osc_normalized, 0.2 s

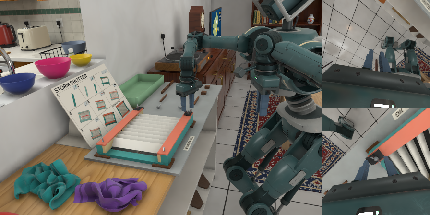R 417 -94 102, 0 -1 -100, 78 63 0, 43. L 255 330 253, 0 0 -100, -8 -100 0, 18. Base. Camera 613 1101 616, -6 -92 -39, -100 8 -5

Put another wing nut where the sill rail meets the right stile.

[0.007, -0.093, 0.057, -0.001, -0.001, -0.070, 0.21, 0.000, 0.000, 0.000, 0.000, 0.000, 0.000, 0.68, 0.000, 0.000, 0.000]
